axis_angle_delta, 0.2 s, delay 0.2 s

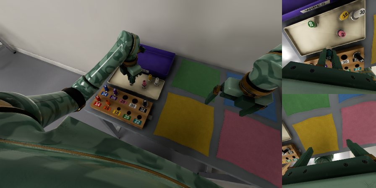R 412 -181 182, 0 0 -100, -1 -100 0, 110. L 452 220 92, 0 1 -100, -50 -87 0, 18. Base. Camera 122 27 578, 48 20 -86, 39 -92 0

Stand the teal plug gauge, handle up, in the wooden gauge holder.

right position: 0.0 0.0 0.0
left position: -5.8 -4.2 -0.1; rotation: -0.29 0.96 0.01 0.4; gripper: 1.5
base: 0.0 0.0 0.0
